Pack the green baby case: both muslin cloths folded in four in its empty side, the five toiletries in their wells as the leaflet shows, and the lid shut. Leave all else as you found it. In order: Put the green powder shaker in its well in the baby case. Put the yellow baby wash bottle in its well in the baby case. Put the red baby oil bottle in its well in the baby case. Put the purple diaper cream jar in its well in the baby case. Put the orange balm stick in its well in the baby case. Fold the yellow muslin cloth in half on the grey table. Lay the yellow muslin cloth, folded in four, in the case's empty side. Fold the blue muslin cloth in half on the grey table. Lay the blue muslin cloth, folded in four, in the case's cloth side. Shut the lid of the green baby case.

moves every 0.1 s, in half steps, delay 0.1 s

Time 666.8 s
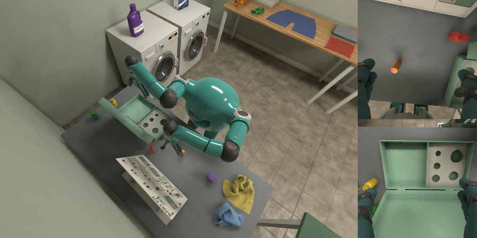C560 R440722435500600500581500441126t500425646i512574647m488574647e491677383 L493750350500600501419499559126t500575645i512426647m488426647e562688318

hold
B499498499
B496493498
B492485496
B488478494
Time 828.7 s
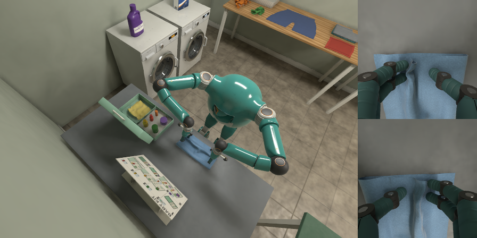C560 R523792382500600500564500577038t500471645i512527646m488525646e475712436 L569793344500600500436499423039t500530646i512474647m488472647e631711309

R500498504 L504500500m500499500
R501500506m500499500 L504500500
Rt500504500i500497500m500497500 L505500502
R500500504t500507499i500494499m500494499 L505500502
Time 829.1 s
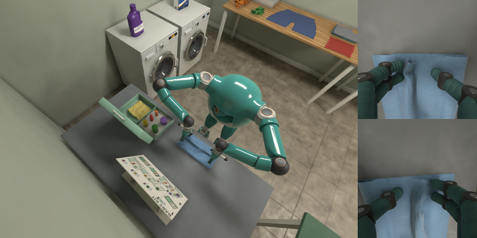C560 R523793383500600500564500577043t500469645i512529646m488528646e475712437 L570793344500600500436500423042t500530646i512471647m488471647e632711309

R500500504t500508499i500493499m500493499 L504500500
R500500504 L504500500
R502500504t500502500i500497500m500497500
R502500504 L503500501
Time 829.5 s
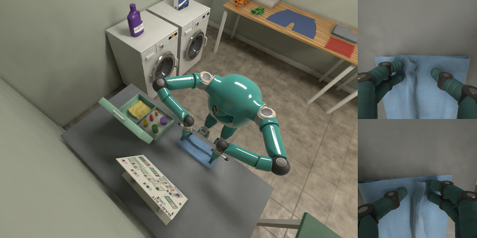C560 R523792384500600500564500577029t500476644i512523645m488522645e475712438 L571793344500600500436500423042t500530646i512471647m488471647e633711309

R500498504 L503498501
R499490503 L503490501
R500478500t500499501i500500501 L503478501
R502462499m500500501 L501462502
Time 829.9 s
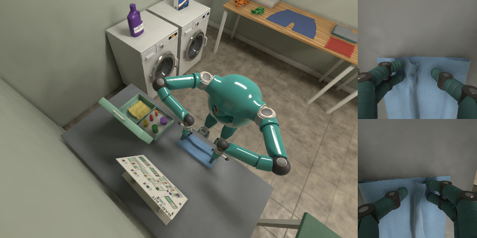C560 R523790385500600500564500577029t500476645i512522646m488521646e475710439 L571790344500600500436500423042t500530646i512471647m488471647e634710309

R503448501500502500500t500494501i500507501m500508501 L498448501500502500500
R503440501500508500500 L495440498499510498500
R504442500502516499500t500497500i500505500m500505500 L489442496501518497500t500502500i500498500m500498500
R510454498502526499500t500496500i500505500m500505500 L483454492502530499500
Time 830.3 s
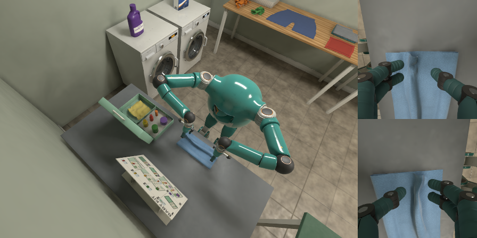C560 R523778385500600500569500573040t500471646i512528647m488528647e475705441 L570779344500600500431500428042t500530646i512471647m488471647e635704310

R514466498500534500500 L478466491500542500500
R519478498501542502500e508476489 L473478490500552500500
R522486499502548499500 L468486488500556500500
R522490501502552499500 L466490489500560500500
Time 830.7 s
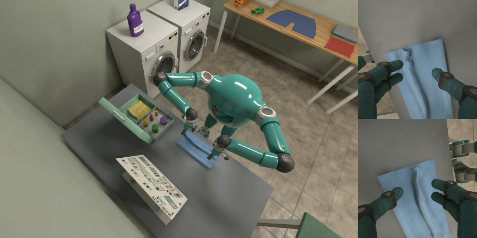C560 R527773385500600500585500553045t500468646i512531647m488530647e477700439 L565773342500600500412500452045t500532646i512469647m488469647e632703311

R522490499500552500500 L468490488500560500500e474502506
R522490499500550500500 L468490488500560500500e476500505
R522490501500550500500 L468490488500560500500e476500505
R525490497500550500500 L465490492500560500500
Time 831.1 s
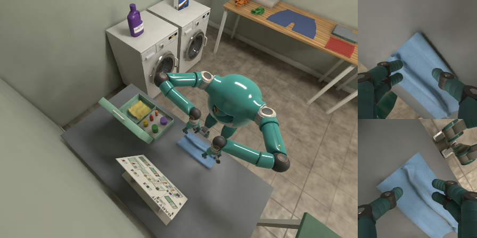C560 R532771385500600500598500517046t500468646i512531647m488531647e479698436 L558771340500600500400500495045t500532646i512469647m488469647e627704311

R527492492500550500500 L463490497500558500500
R535496481500548500500 L456496510502556499500
R545500470498544501500 L447500523503552496500
R556504458496538502500e542484434 L440506537503546496500
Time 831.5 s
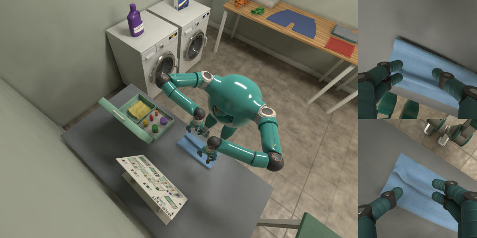C560 R539769382500600499598500481046t500468646i512531647m488531647e483696428 L549769340501600501407500537045t500532646i512469647m488469647e617705314

R560508454496532502500e557460433 L440508546504540498500
R554508464496524500500e580410454 L452506540504530498500
R537504471496518500500e596384475 L465502530502520499500
R522500476496514502500e586406486 L475504523502514499500
